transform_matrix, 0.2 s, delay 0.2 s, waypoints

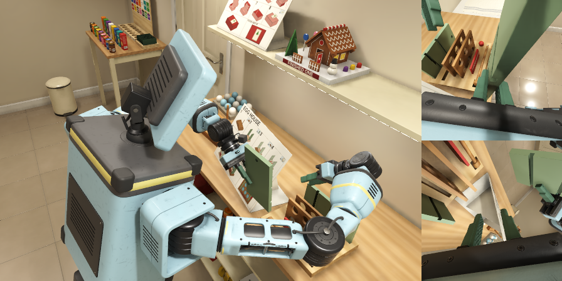R 540 -271 244, -18 71 -69, -78 32 53, 34. L 395 -138 236, 3 -80 -59, -98 9 -18, 14. Base. Camera -250 -692 999, 52 63 -58, 78 -63 1
right matrix: -0.596 -0.783 -0.178 0.540 -0.632 0.321 0.705 -0.271 -0.495 0.533 -0.686 0.244; gripper: 0.034
left matrix: -0.198 -0.980 0.034 0.395 -0.589 0.091 -0.803 -0.138 0.784 -0.179 -0.595 0.236; gripper: 0.014
base: 0.000 0.000 0.000

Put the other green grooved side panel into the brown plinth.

right matrix: -0.908 -0.409 -0.092 0.560 -0.339 0.590 0.733 -0.272 -0.246 0.696 -0.674 0.228
left matrix: -0.176 -0.982 0.067 0.397 -0.741 0.088 -0.666 -0.058 0.648 -0.167 -0.743 0.238; gripper: 0.000
